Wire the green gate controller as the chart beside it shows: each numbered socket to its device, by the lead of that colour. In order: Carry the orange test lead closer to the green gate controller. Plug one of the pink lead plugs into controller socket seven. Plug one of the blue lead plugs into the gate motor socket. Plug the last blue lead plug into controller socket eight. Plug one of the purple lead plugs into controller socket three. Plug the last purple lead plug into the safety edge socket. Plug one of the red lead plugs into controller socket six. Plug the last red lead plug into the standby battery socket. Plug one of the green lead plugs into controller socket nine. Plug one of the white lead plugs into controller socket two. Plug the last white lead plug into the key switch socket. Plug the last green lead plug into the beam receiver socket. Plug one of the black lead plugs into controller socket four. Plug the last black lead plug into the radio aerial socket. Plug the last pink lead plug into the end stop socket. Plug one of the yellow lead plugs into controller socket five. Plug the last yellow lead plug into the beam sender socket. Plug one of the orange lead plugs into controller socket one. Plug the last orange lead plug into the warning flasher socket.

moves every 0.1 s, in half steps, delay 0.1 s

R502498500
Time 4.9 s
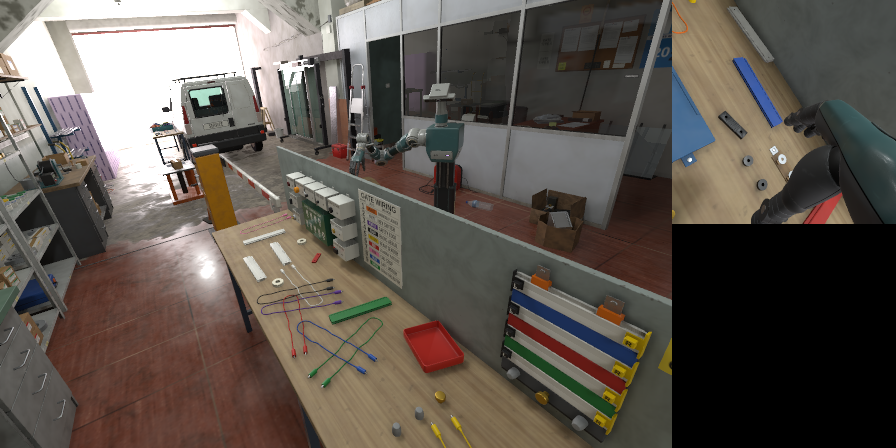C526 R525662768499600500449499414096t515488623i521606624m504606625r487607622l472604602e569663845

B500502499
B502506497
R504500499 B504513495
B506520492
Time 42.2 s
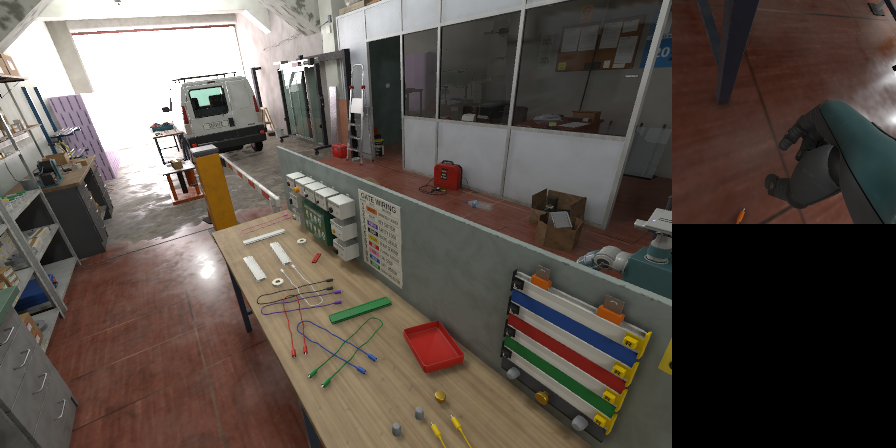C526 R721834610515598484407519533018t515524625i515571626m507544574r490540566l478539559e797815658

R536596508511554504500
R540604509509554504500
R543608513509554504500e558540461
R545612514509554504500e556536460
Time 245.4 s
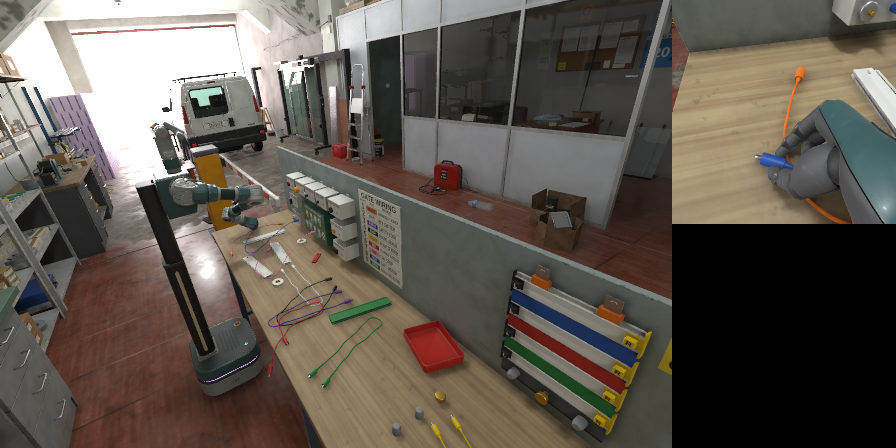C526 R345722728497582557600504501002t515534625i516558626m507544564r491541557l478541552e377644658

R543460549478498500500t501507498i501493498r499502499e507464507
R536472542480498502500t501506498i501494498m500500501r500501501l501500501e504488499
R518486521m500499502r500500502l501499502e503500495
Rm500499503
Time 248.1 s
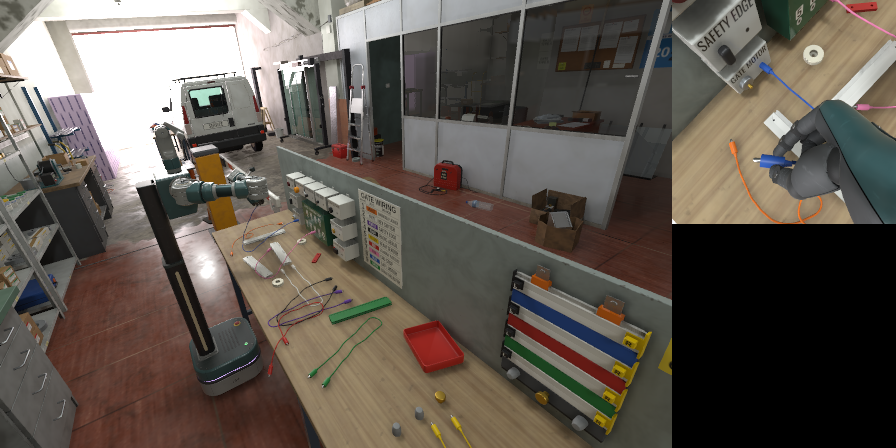C526 R372670700501575566568548445001t514536624i519558626m507545563r490543556l478542551e395621614

R568498401498548502500
R569506398496542501500t505520493i504480492m500500499e482496400
R569514398493536497500t503513496i502487495e476498403
R568520401493528493500t503511497i501489496e471496406
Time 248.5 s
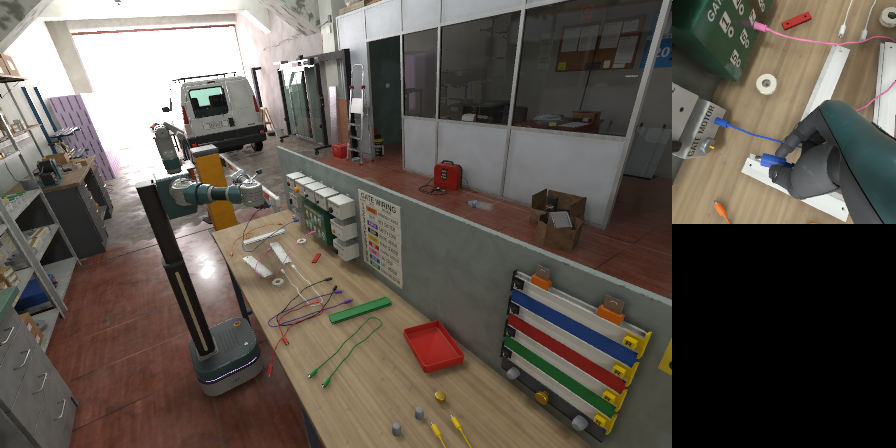C526 R388670679521575562544550425001t515535624i517558626m507545563r490543556l478542551e393621594

R568526401490522492500
R568528401490514490500
R565534399488508488500
R565536399485502486500t501513496i502488496
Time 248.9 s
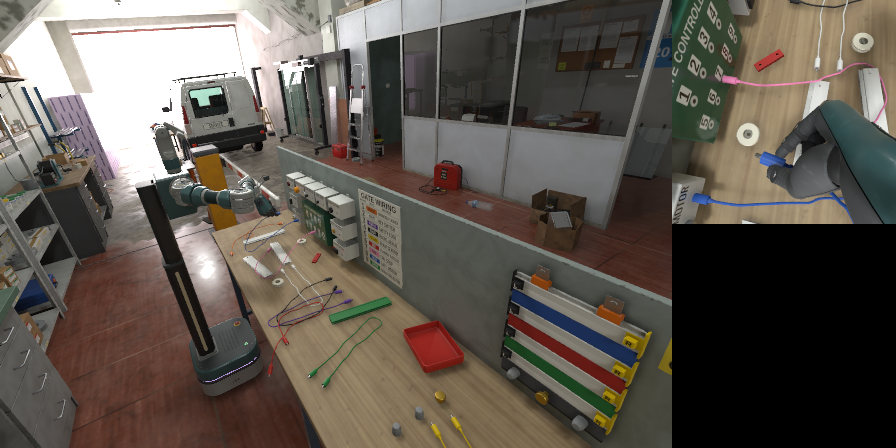C526 R403675657535577553533543416002t517535625i516558626m507545562r490543556l478542551e386621574

R566536401485496486500t501515495i502485495
R564538401485490486500t501517494i503483494
R563542399483486485500t501520492i503481492
R565546407483482485500t502522492i504479491
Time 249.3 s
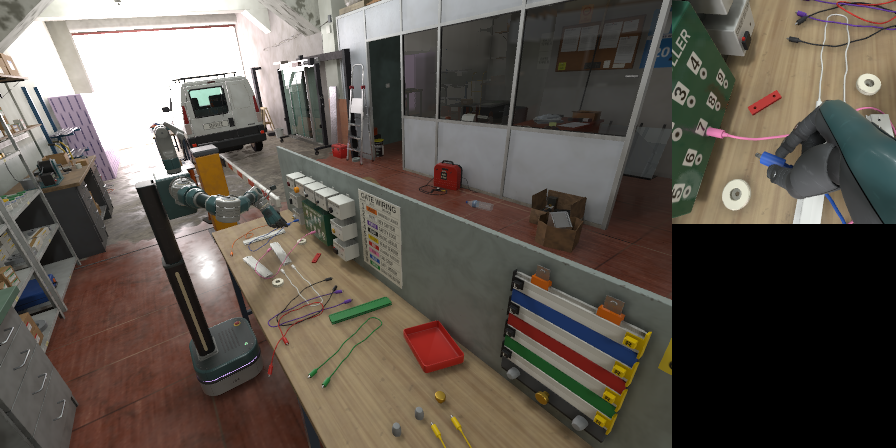C526 R418683635541579546538531413002t517535625i516558626m507545562r490543556l478542551e375622558

R565556444488486488500t502523490i505477489
R562560485493492493500
R549554512497496496500e530512533
R534538518
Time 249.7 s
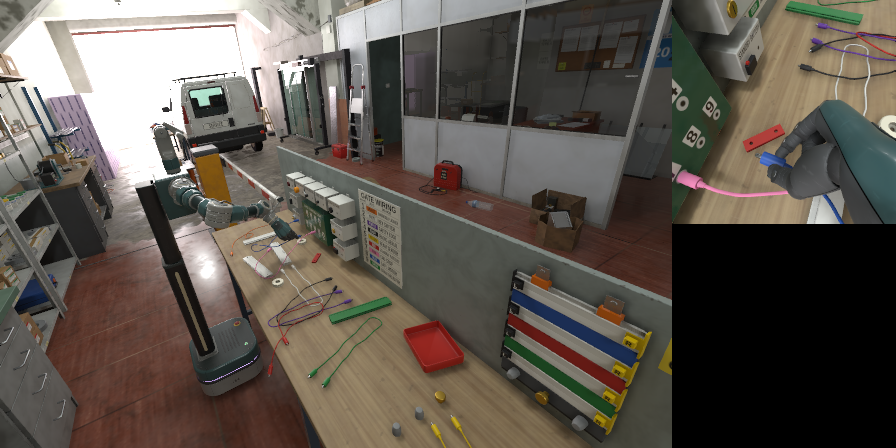C526 R432694622543579543549520415001t517535624i516558625m507545562r490543556l478542551e371624553

R514516512
Rt501520493i504480492
R496498501t500513496i502487495
Rt500510497i502489496
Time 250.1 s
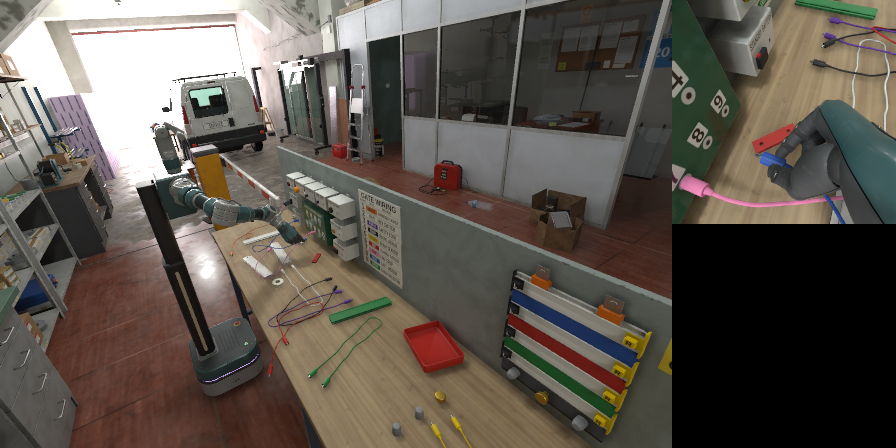C526 R437700624543579543549520415001t517535624i516558625m507545562r490543556l478542551e374625557

hold
Rt501511497
Ri501489496
hold
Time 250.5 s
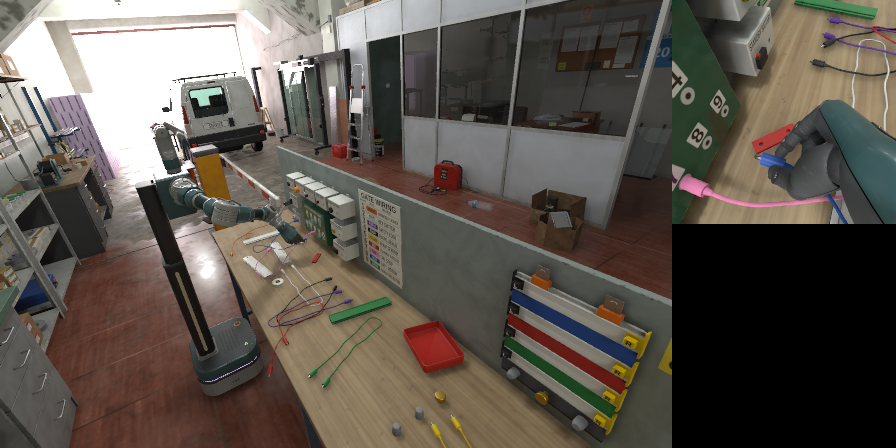C526 R437700624543579543549520415002t516534625i517558625m507545562r490543556l478542551e374625557

hold
hold
hold
hold
R483498519496508499500
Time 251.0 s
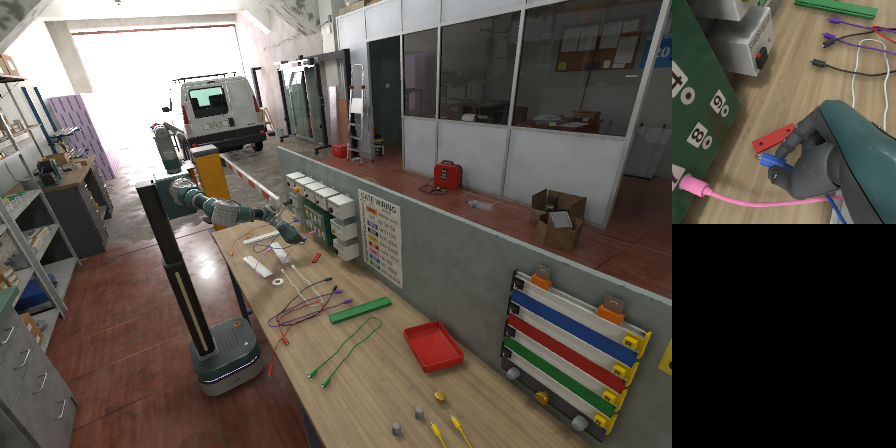C526 R437700625543579543549520415002t515534625i516558625m507545562r490543556l478542551e374625557

R469498540491518497500t501510497i501491497
R456498561489526496500t501511497
R450500570487532494500t501510497
R446504575485534495500t501512496i502489496
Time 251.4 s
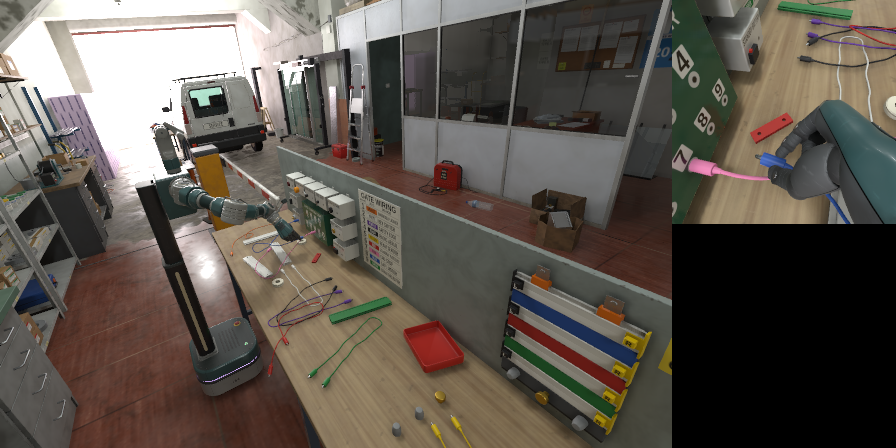C526 R431700633550580532537514408002t516534625i516558625m507545562r490543556l478542551e380627565

R448510572485532497500t501513496i502487496e550526621
R463536553489524496500t501514495i502486495e537514607
R479562532493514497500t501512496i502488496e523512583
R496580511t501508498i501492498e509522551
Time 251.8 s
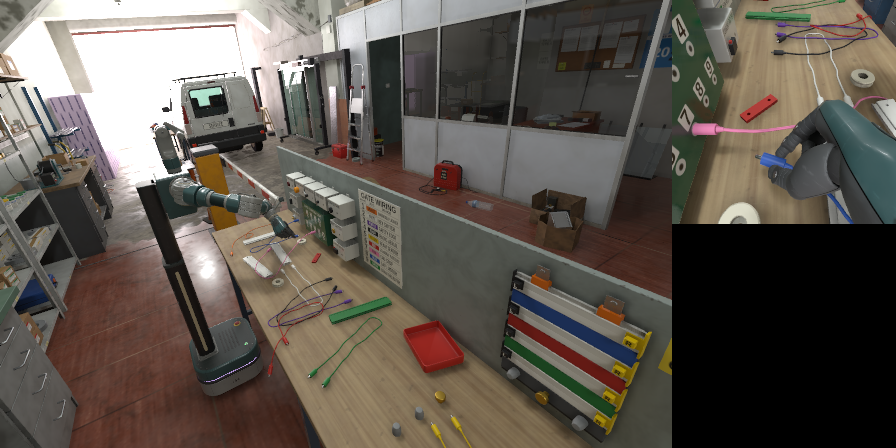C526 R422705645557581514519504402002t515535624i516558626m507545562r490543556l478542551e391633589

R504580501500502500500t501509498i502490497
R510568500t501511497i502488496
R513546502t501513496i502487495
R507522503t501514495i502485494
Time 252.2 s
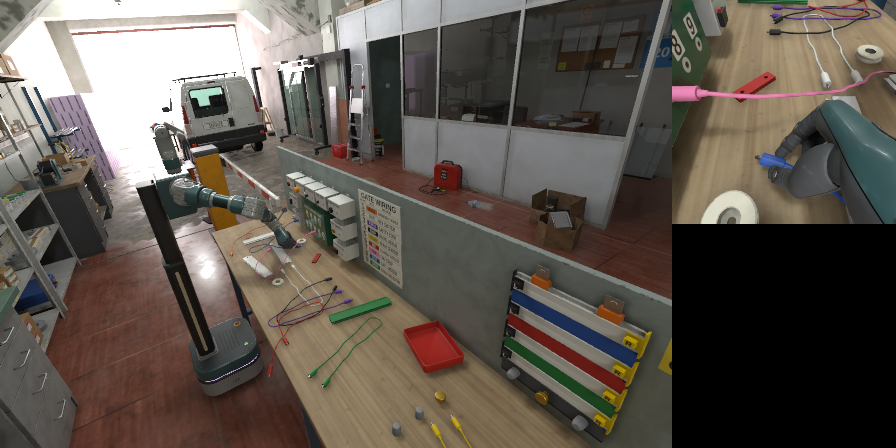C526 R424720646558581513517504401002t515535625i516558626m507545562r490543556l478542551e391639597

Rt501513496i502487496
Rt500508498i501492498
R498498500m500500501
Rt501508498r500499501l500500501
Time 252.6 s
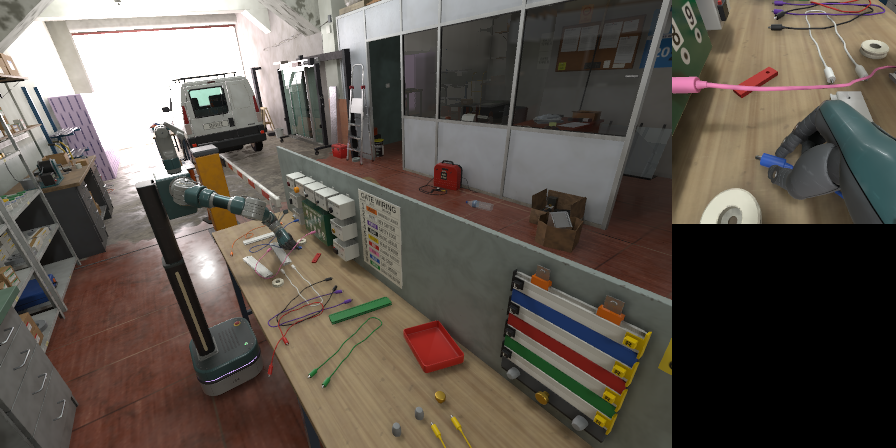C526 R425722646558581513517504402002t515535625i516558626m507545562r490543556l478542551e391640598

Rm499499502
R498498502
hold
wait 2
Rt500506498i501494498
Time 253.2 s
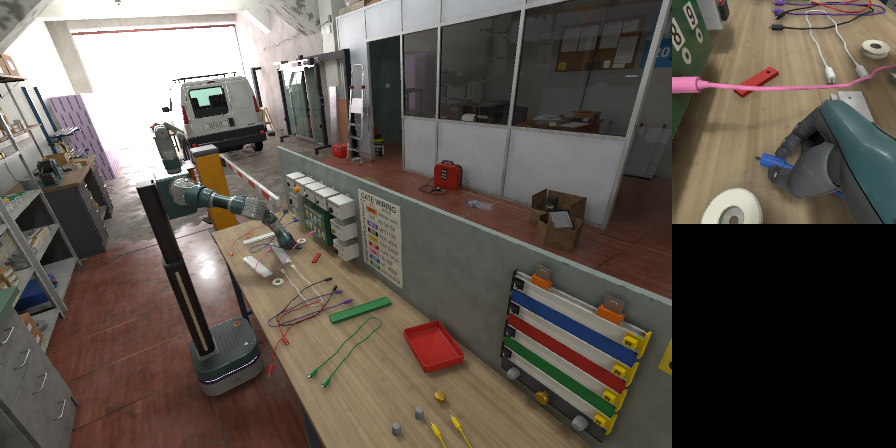C526 R425722646558581513517504402002t516534625i516558626m506544564r490542557l478542552e391640598

Rt500502499i500498499
Rt500499500i500501500
Rt500499500i500501500
Rt500498500i500502500
Rt500498500i499503500
